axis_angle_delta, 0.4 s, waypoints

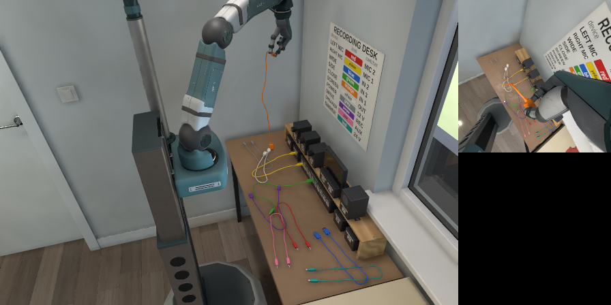R 437 300 691, -56 -20 -80, 75 27 -60, 7, tips 15 32 124, 15 62 125, 7 45 62. Base. Camera 39 -998 1219, 10 79 -60, 98 -20 -9

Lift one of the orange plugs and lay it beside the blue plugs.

position: 0.0 0.0 0.0; rotation: 0.06 -0.36 0.93 0.1; gripper: 0.0; thumb: 0.1 0.9 -0.2; index: 0.1 -0.9 -0.3; middle: 0.0 0.0 0.0
base: 0.0 0.0 0.0
